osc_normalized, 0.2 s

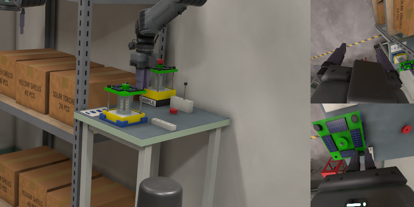R 183 -202 920, 0 -1 -100, 51 -86 1, 18. L 392 279 1072, 0 0 -100, 0 -100 0, 94. Base. Camera -1610 219 1339, 94 -25 -25, -24 -97 8

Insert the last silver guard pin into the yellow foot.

[0.033, -0.049, 0.155, 0.000, 0.000, 0.000, 0.49, 0.000, 0.000, 0.000, 0.000, 0.000, 0.000, -1.00, 0.000, 0.000, 0.000]
